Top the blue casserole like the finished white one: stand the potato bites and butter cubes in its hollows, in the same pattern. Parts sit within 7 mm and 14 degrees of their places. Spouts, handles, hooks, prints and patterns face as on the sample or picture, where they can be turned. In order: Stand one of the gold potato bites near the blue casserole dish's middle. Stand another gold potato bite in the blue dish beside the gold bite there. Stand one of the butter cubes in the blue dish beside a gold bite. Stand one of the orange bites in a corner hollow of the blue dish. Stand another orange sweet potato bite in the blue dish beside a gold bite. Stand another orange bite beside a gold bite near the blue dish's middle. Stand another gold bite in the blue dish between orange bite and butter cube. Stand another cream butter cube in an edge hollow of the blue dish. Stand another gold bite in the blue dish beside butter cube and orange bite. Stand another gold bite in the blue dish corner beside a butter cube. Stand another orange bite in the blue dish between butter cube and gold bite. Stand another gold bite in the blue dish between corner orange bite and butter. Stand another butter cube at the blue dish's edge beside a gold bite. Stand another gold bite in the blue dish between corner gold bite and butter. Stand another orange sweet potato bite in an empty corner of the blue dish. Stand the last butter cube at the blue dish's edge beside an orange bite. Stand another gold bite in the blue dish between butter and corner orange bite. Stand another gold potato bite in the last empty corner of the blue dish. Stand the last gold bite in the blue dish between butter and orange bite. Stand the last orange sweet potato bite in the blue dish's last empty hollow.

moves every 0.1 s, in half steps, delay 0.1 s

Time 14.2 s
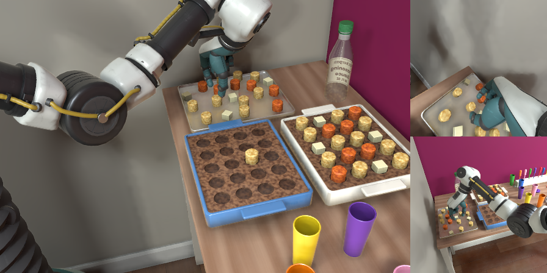C539 R497609432499600500453500588020t515522624i515572625m507544574r490541566l479539559e448575367

R496500501
hold
hold
R498510500500500498500
R498524500
R498528498
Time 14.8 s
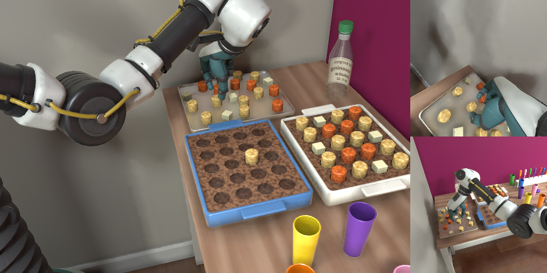C539 R497612432500600500453500588020t515522624i515572625m507544574r490541566l479539559e448575367

R498518498t500506500i500496500
R498510498t500512500i500490500
R498504500i500489500
R498500500t500501500i500499500
Rt501504498i501496498m500500499r500500498l500501499
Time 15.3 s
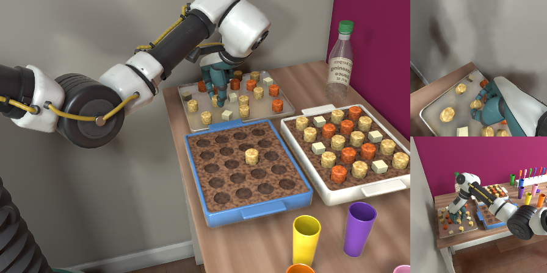C539 R497616432500600500453500588009t515530625i515565626m507544574r490541566l479539559e447576367

Rt501509497i501492497m500500497r500500497l501500497
Rt501510497i501491497
Ri501491498m500500497r500500497l501500497
R498492500m500500497r500500497
R498482500m500500497l500500498
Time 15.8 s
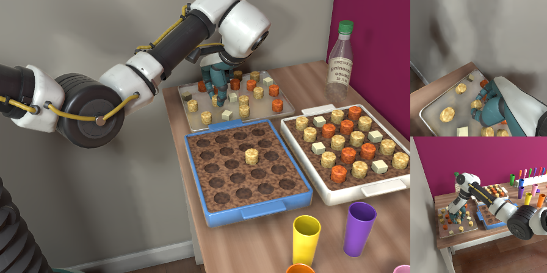C539 R497616432500600500453500588008t515531624i516564625m507544570r490540562l479539556e447576367

R498464498t500510498i501491498m500500497r500500497l500500498
R497448497
R499442478498502500500i501490497m500500497r500500497l500501498
R503446446
R505458419500504500500t501509497m500500497r500501498l500501498
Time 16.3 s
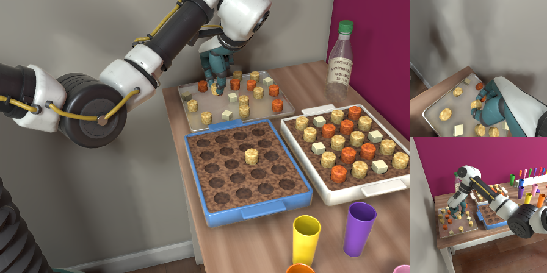C539 R497606430500600500454501589008t515532624i515564625m507544566r491540559l479540553e448575366

R506472405
R506482403500504502500m500501498r499501499l500501499
R508488402
R508492402498504500500t502510497m500501499r499501499l500501499
R508494402498504500500
